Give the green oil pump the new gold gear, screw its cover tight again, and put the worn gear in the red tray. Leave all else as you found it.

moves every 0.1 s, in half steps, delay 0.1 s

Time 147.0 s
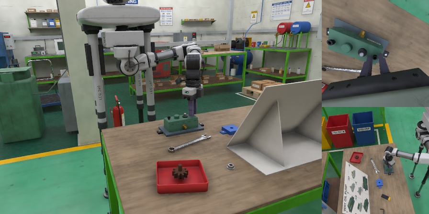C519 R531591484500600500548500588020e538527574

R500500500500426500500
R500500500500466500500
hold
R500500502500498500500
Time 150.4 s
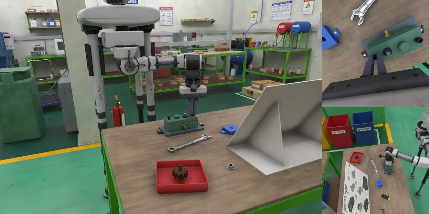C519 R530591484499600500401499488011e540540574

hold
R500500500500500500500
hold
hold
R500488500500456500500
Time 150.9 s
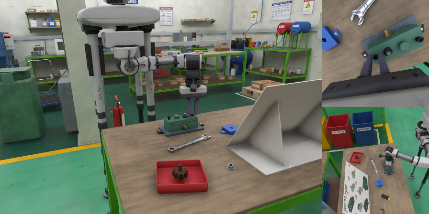C519 R531591484500600500401500489020e540540574

R500478500500410500500
R498474500500390500500
R496476499500388500500
R491482496500386500500
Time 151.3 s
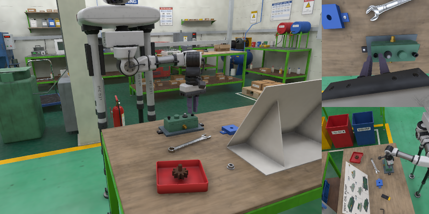C519 R530587484500600500419500442020e540537574

R484488494500384500500
R477494491500384500500
R473498490498386500500
R473500490498386500500
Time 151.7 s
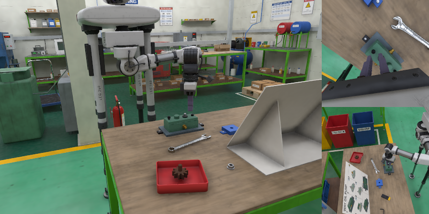C519 R527585483500600500489500401020e540531572

R473500490500386500500
R473500490500386500500
R473500490498386500500
R473500490498386500500
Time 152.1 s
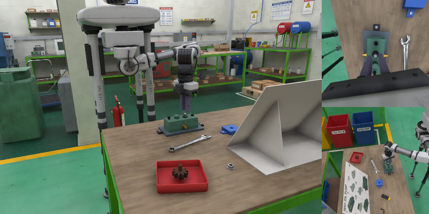C519 R522585481500600500566500425020e539526569

R473500490500384500500
R473500490500384500500e498474484
R473500490500386500500
R473500490498386500500
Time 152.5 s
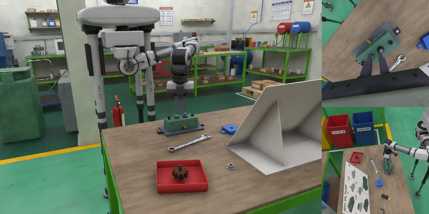C519 R516585479500600500600500498020e539520566

R473500490498386500500
R475500490498386500500
R475500490500386500500e501494479
R473500490500384500500e505504480
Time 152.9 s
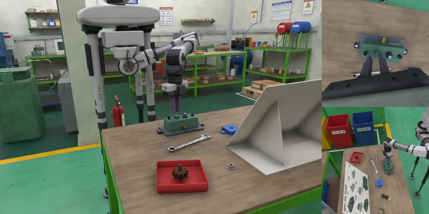C519 R510585477500600500569500572020e537513562

R473502490500384500500e503500481
R477506491500386500500e504504483
R484510494498386500500e501502487
R491516496498388500500e498490490
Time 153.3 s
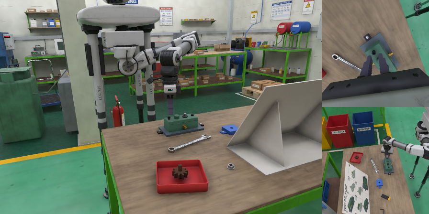C519 R505585475500600500492500600020e538514558

R496522499500396500500
R498518500500434500500
R500510500500474500481
hold
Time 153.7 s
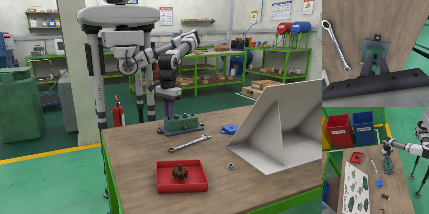C519 R504589474500600500431500572020e538511556

hold
hold
hold
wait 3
R500500500500548500500
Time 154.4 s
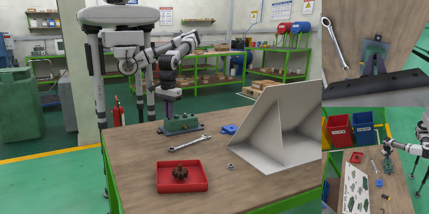C519 R504589474500600500429500571011e538511556

R500500500500598500500
R500500500500620500500
R500500500500620500500e509534502
R500500500500620500500
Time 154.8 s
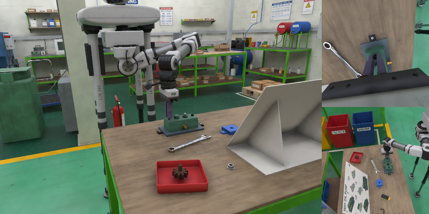C519 R504589474500600500478500598011e539515557

R500500500500620500500
R500500500502620500500
R500500500502622500500
R500500500500622500500e506532500
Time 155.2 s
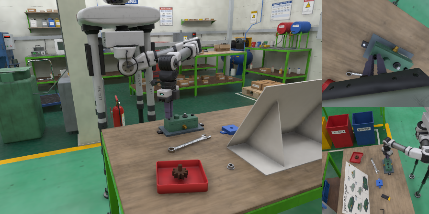C519 R504589474500600500561500580011e540521557

R500502500500620500500
R500502502500620500500
R500502502502620500500
R500502502502620500500
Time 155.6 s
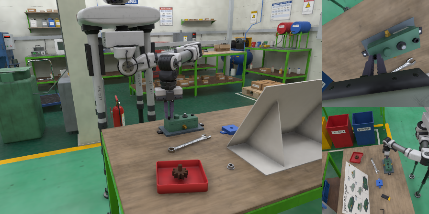C519 R504590474500600500600500504011e541527557

R500502502502622500500
R500502502502622500500
R500502502502620500500
R500502502502620500500e504526499
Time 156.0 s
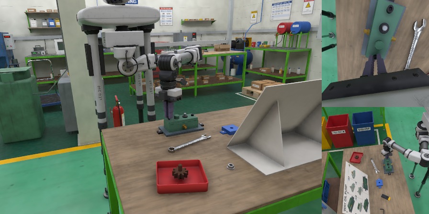C519 R503590474500600500567500425011e542531557

R502502501502620500500
R502502500502622500500
R502502500500622500500
R502502500500620500500
